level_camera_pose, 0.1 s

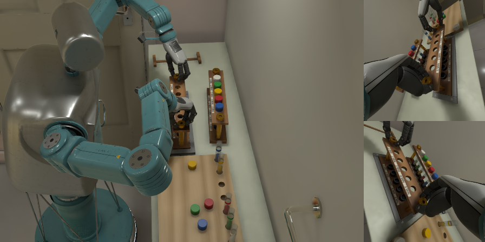R -1 944 911, -1 100 1, 82 0 57, 21, tips 16 30 124, 21 65 125, 4 67 125. L -15 942 1157, 1 100 1, -69 0 72, 21, tips 17 -29 124, 21 -65 125, 4 -65 125. Base. Camera 1066, 0 72 70, 100 0 0
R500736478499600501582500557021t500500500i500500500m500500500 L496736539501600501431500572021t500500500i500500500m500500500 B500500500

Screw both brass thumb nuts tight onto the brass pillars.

R500736478500600500599500516005t501509498i499492498m499495498 L497736539500600501468499595006t498494499i500506499m500502500
